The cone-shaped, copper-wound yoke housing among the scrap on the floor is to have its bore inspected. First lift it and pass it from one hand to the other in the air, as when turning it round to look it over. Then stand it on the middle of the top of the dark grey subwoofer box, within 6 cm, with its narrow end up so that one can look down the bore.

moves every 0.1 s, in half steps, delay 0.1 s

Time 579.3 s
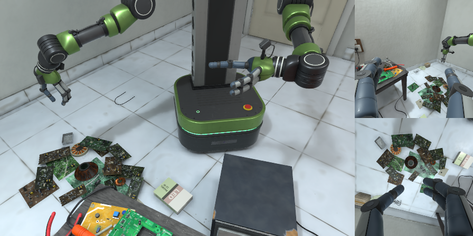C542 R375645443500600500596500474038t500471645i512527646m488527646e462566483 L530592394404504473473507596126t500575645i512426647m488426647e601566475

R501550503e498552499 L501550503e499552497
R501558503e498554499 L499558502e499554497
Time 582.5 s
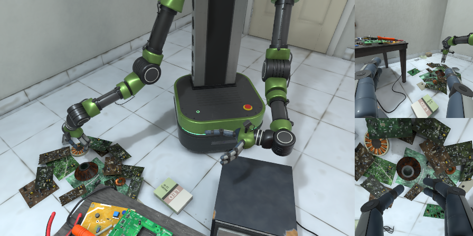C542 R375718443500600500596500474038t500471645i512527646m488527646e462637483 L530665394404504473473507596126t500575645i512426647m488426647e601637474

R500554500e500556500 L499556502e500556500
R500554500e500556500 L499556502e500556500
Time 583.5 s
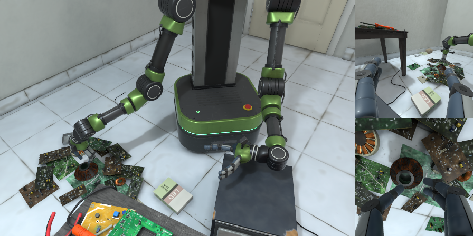C542 R375739443500600500597500474038t500471645i512527646m488527646e462660483 L530686394404504473473506596126t500575645i512426647m488426647e601660475

hold
hold
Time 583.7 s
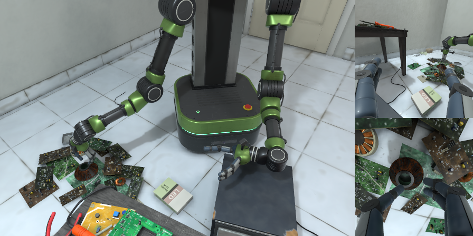C542 R375740443500600500597500474038t500471645i512527646m488527646e462662483 L530687394404504473473507596126t500575645i512426647m488426647e601662475

L499502502
hold
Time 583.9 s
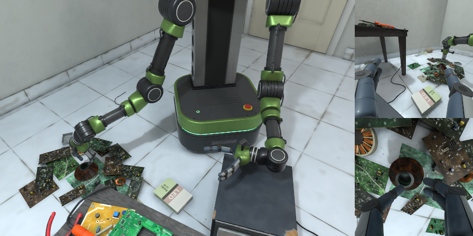C542 R375741443500600500596500474038t500471645i512527646m488527646e462662483 L530688394404504473473507596126t500575645i512426647m488426647e601662475

hold
hold
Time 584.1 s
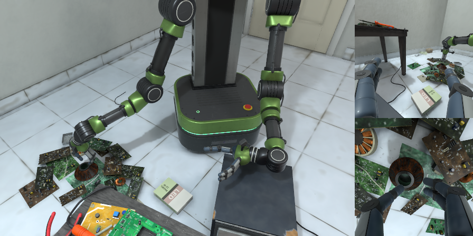C542 R375741443500600500596500474038t500471645i512527646m488527646e462662483 L530688394404504473473507596126t500575645i512426647m488426647e601662475

R501538498
R502572496
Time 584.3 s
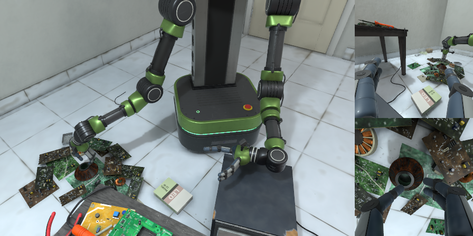C542 R375741443500600500596500474038t500471645i512527646m488527646e462662483 L530688394404504473473507596126t500575645i512426647m488426647e601662475

R502586495
R502576496
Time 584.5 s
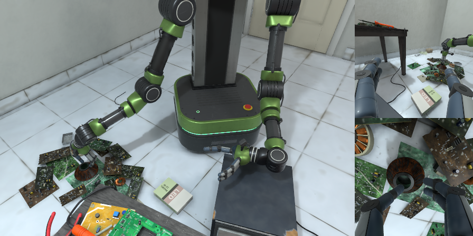C542 R375748443500600500596500474038t500471645i512527646m488527646e461661482 L530688394404504473473507596126t500575645i512426647m488426647e601662475

R501562498
R500554500
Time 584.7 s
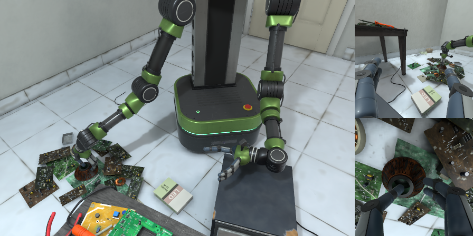C542 R375752443500600500596500474038t500471645i512527646m488527646e457659480 L530688394404504473473507596126t500575645i512426647m488426647e601662475

R502538501
hold
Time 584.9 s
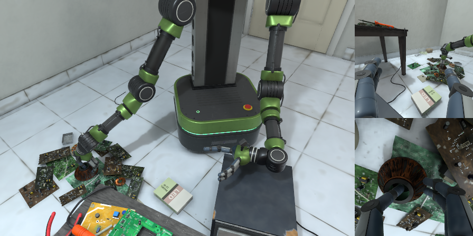C542 R375758443500600500596500474038t500471645i512527646m488527646e454657478 L530688394404504473473507596126t500575645i512426647m488426647e601662475

hold
Rt500500501
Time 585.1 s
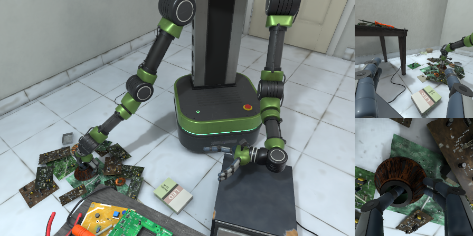C542 R375760443500600500597500474038t500471645i512527646m488527646e452655476 L530688394404504473473507596126t500575645i512426647m488426647e601662475

R500498500
hold
Rt500505500i500495500m500495500
Rt500506500
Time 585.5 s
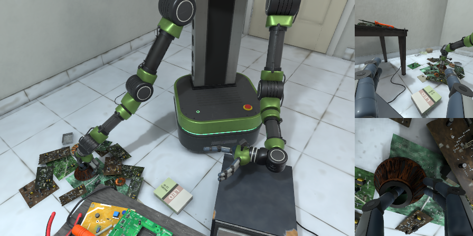C542 R375760443500600500596500474038t500472646i512527646m488527646e452655476 L530688394404504473473507596126t500575645i512426647m488426647e601662475

hold
Rt500506500i500495500m500501500
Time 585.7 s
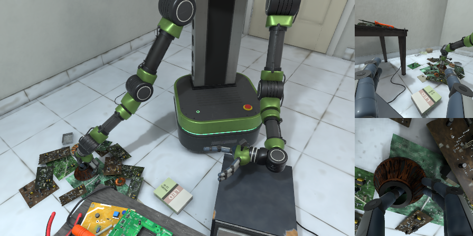C542 R375760443500600500596500474031t500476646i512524646m488524647e452655476 L530688394404504473473507596126t500575645i512426647m488426647e601662475

Rt500506500i500495500
Rt500506500i500501500
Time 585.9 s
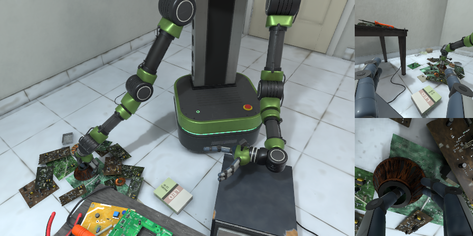C542 R375760443500600500596500474027t500479646i512522647m488524647e452655476 L530688394404504473473507596126t500575645i512426647m488426647e601662475

Rt500506500i500501500
Rt500506498i500494499m500494499
Rt500506497i500493498
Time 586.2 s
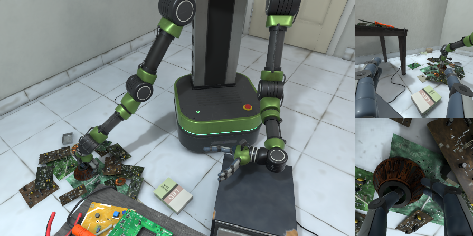C542 R375760443500600500596500474025t500482646i512523647m488526647e452655476 L530688394404504473473507596126t500575645i512426647m488426647e601662475

Rt500507497i500490498m500492499
Rt500508496i500489497
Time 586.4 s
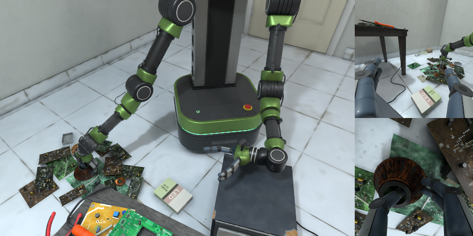C542 R375760442500600500596500474023t500483645i512522647m488523646e452655476 L530688394404504473473507596126t500575645i512426647m488426647e601662475

Rt500509496m500494498
Rt500510496i500489497m500493498
Rt500511496i500488497
Rt500512496m500492498
R500496500
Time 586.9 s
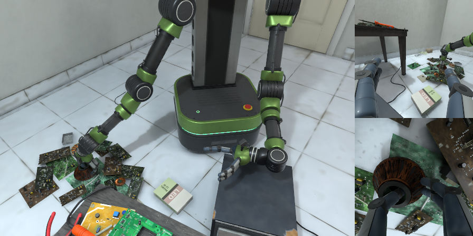C542 R375760442501600500596499474022t500483645i512522647m488522646e452655476 L530688394404504473473507596126t500575645i512426647m488426647e601662475

Rt500513495i500486496m500491498
R500492500t500514494i500485495m500490497
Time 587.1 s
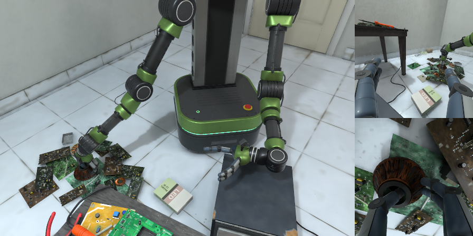C542 R375760442501600500596499474022t500483645i512522647m488522646e451655476 L530688394404504473473507596126t500575645i512426647m488426647e601662475

R500490500
R500488500t500515494i500485495m500489497
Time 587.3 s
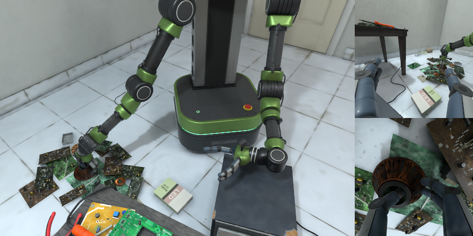C542 R375760442501600500596499474021t500483645i512522647m488522646e452655476 L530688394404504473473507596126t500575645i512426647m488426647e601662475

R502486501
R500484500t500515494i500485495m500489497 L502498501
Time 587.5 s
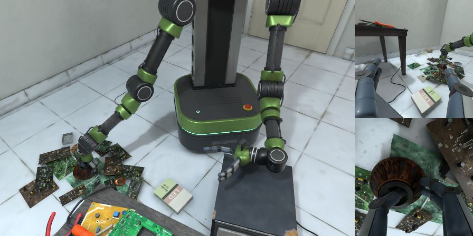C542 R375759442501600500596499474018t500485644i512520646m488521646e452655477 L530688394404504473473507596126t500575645i512426647m488426647e601662475

R500480500t500516493i500484494
R498474499t500517492m500489496
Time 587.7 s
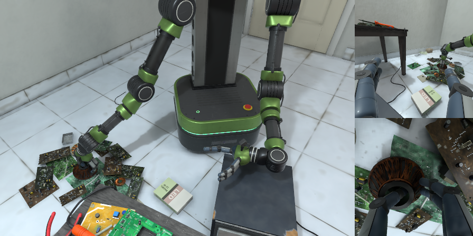C542 R375758443501600500596499474017t500485644i512519646m488519646e454656477 L530688394404504473473507596126t500575645i512426647m488426647e601662475

R502466501t500518492i500484494m500489496
R510442498500498500500t500519491i500483494m500488496
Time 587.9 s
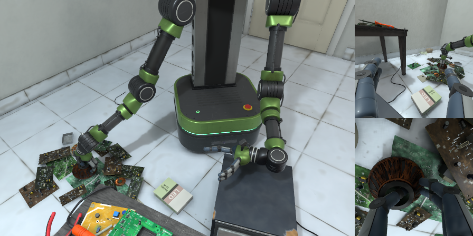C542 R375757442500600500596500474016t500485645i512519646m488519646e455657478 L530688394404504473473507596126t500575645i512426647m488426647e601662475

R524420491500496500500m500488496
R550406481499488497500t500520490i500482493m500487495
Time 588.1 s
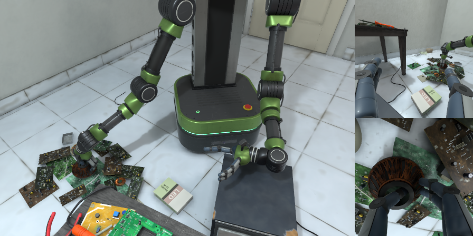C542 R375754442500600500597500474016t500485645i512518646m488519645e457659480 L530688394404504473473507596126t500575645i512426647m488426647e601662475

R576408473499478497500
R600416464500468496500t500522489i500481492m500486495
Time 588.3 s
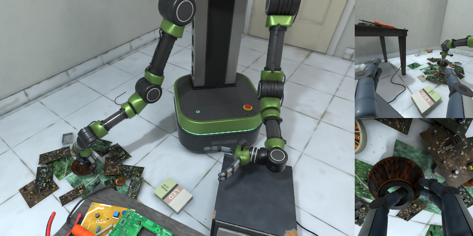C542 R378747441501600500597499476016t500485645i512518646m488519645e463662482 L530688394404504473473507596126t500575645i512426647m488426647e601662475

R614424457500460496500
R624430455501458494500t500523489i500480492m500485495
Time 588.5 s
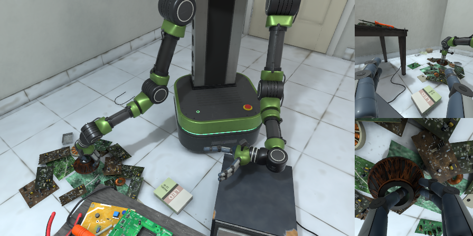C542 R385740439501600500599498483016t500485644i512518646m488518645e470666486 L530688394404504473473507596126t500575645i512426647m488426647e601662475

R626434454501456494500t500524488i500479492
R629436453501456494500t500524487i500479491m500484494
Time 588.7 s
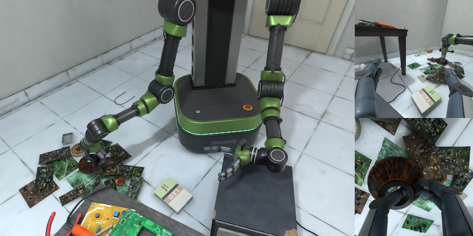C542 R395734435503600500600497494016t500485645i512518646m488518645e477668489 L530688394404504473473507596126t500575645i512426647m488426647e601662475

R629436453500454496500
R630438451500454496500t500526486i500478490m500483493
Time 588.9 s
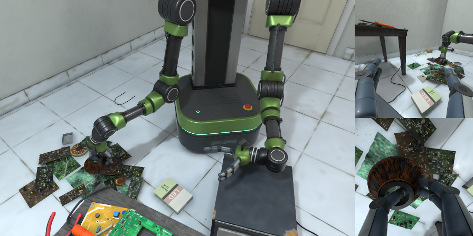C542 R405729432504600501600496506015t500485645i512518646m488518645e483670491 L530688394404504473473507596126t500575645i512426647m488426647e601662475

R628438450501454494500
R628438450501454494500
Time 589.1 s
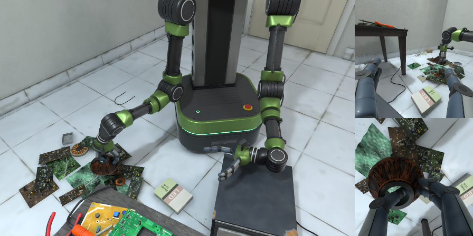C542 R415725428505600502598495519015t500485645i512518646m488518645e487671494 L530688394404504473473507596126t500575645i512426647m488426647e601662475

R627438452501456494500
R629438453502456495500
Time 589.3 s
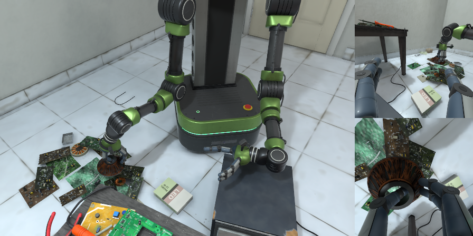C542 R425720424506600503595493531015t500485645i512518646m488518645e490671496 L530688394404504473473507596126t500575645i512426647m488426647e601662475

R628436450502456495500
R630438451502454495500
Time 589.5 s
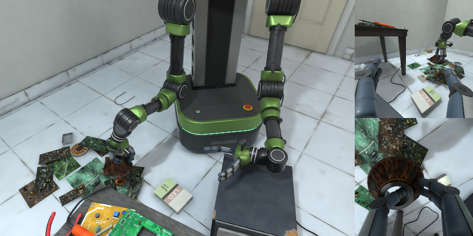C542 R433716421507600504592492539015t500485645i512518646m488518645e492672498 L530688394404504473473507596126t500575645i512426647m488426647e601662475

R628438450502454495500i500477490m500482493
R630438451502454495500
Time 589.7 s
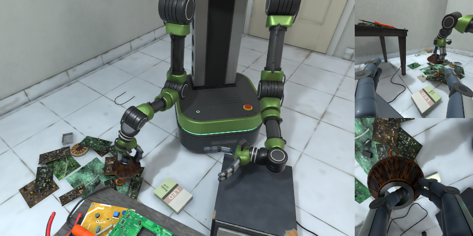C542 R446710417508600506584490553015t500485645i512518646m488518645e494672498 L530688394404504473473507596126t500575645i512426647m488426647e601662475

R628438450502456495500
R630436451502456495500
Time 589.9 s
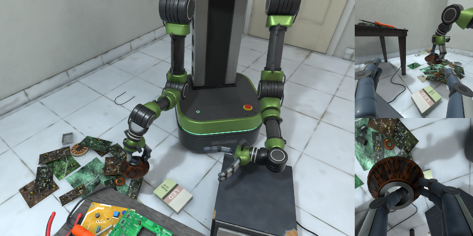C542 R456706413508599508577489563015t500485645i512518646m488518645e494672497 L530688394404504473473507596126t500575645i512426647m488426647e601662475

R630438451502456495500
R631436449502454496500
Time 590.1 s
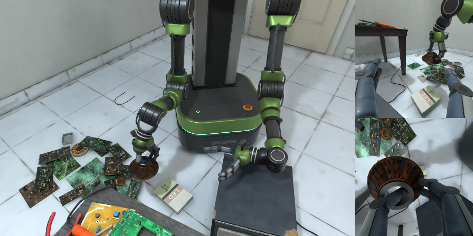C542 R466701409508599510569487572015t500485645i512518646m488518645e495671495 L530688394404504473473507596126t500575645i512426647m488426647e601662475

R631436449503456497500
R631436449503456497500
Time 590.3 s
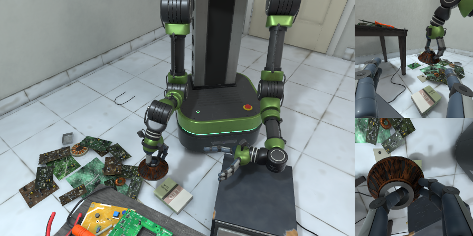C542 R476696406508599512559486579015t500485645i512518646m488518645e495671492 L530688394404504473473507596126t500575645i512426647m488426647e601662475

R630438451504456495500
R630438451504454495500
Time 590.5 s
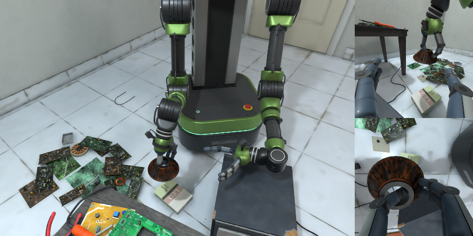C542 R486691402507599514549485586015t500485645i512518646m488518645e496670487 L530688394404504473473507596126t500575645i512426647m488426647e601662475

R623440452503458497500
R591454464501468498500
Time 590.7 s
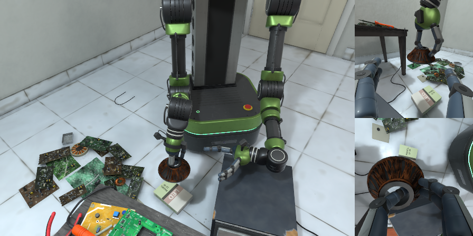C542 R497687398506598516538483591015t500485645i512518646m488518645e498669481 L530688394404504473473507596126t500575645i512426647m488426647e601662475

hold
R520488494
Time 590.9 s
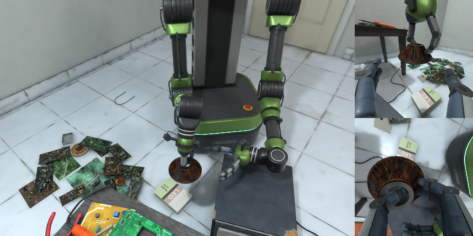C542 R504683395505598518529482594015t500485645i512517646m488518645e500667476 L530688394404504473473507596126t500575645i512426647m488426647e601662475

hold
hold
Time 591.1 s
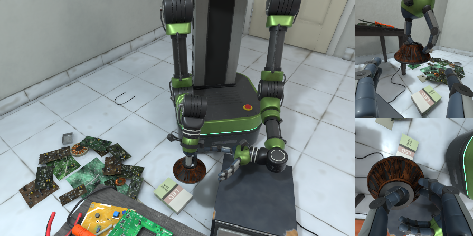C542 R508682394504598518525482595015t500485645i512517646m488518645e501667474 L530688394404504473473507596126t500575645i512426647m488426647e601662475

hold
L471498491499500502500
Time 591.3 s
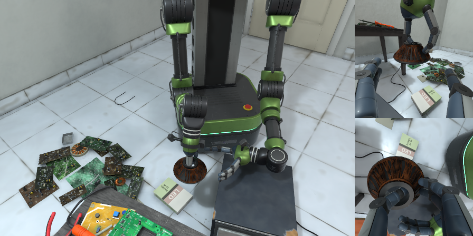C542 R508682394504598518524482595015t500485645i512517646m488518645e501667474 L530688394404504473473507596126t500575645i512426647m488426647e601662475

R500496500 L444496483
L421496475498500504500
